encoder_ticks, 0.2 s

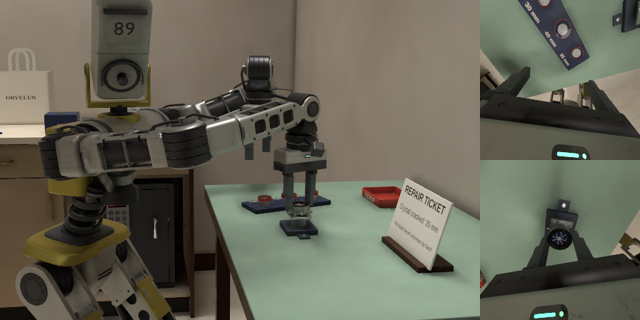R joints 98 4 -83 65 -85 101 -82, 494 16 67, 0 0 -100, -59 -81 0, 45. L joints 114 51 -82 119 -63 105 -107, 332 182 140, 0 0 -100, 0 -100 0, 110. Torso joints 302. Base. Camera 873 -1227 419, -38 90 -20, 92 39 1
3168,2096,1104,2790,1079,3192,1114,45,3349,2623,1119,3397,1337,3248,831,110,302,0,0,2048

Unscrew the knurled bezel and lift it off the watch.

3165,2096,1110,2789,1072,3196,817,35,3349,2623,1119,3397,1337,3248,831,110,302,0,0,2048
